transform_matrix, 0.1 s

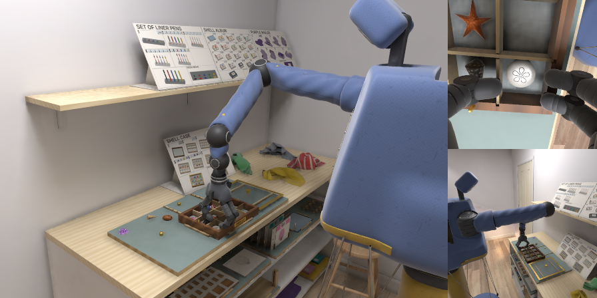R 600 27 58, 1 0 -100, -100 9 -1, 45, tips 0 -35 158, 15 34 160, -15 33 160. Base. Camera -80 1105 772, 50 -81 -30, -85 -53 3
matrix: -0.091 -0.996 0.005 0.600 -0.996 0.091 0.003 0.027 -0.003 -0.005 -1.000 0.058; gripper: 0.045; thumb: 0.000 -0.035 0.158; index: 0.015 0.034 0.160; middle: -0.015 0.033 0.160
base: 0.000 0.000 0.000

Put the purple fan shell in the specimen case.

matrix: -0.082 -0.997 0.004 0.601 -0.997 0.082 0.004 0.028 -0.004 -0.004 -1.000 0.064; thumb: 0.000 -0.036 0.159; index: 0.015 0.033 0.160; middle: -0.015 0.032 0.160
